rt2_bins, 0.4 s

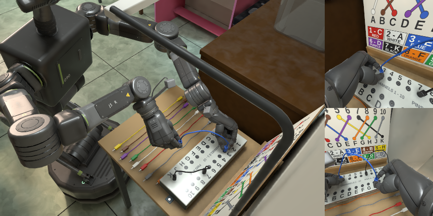R 590 -122 169, 44 28 -85, 54 -84 0, 0, tips 16 37 124, 16 59 126, 7 45 63, -10 43 56, -22 41 51. L 737 -16 73, 22 -47 -85, -91 -42 0, 0, tips 17 -38 124, 17 -59 126, 7 -45 63, -10 -43 56, -22 -42 51. Base. Camera 714 -543 900, -24 57 -79, 92 39 0

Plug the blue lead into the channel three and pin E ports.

0 128 128 128 128 128 128 255 128 128 128 128 128 128 128 128 128 128 128 128 128 128 128 129 127 122 128 128 128 254 128 128 128 128 129 128 128 128 127 128 128 128 128 128 128 128 128 128
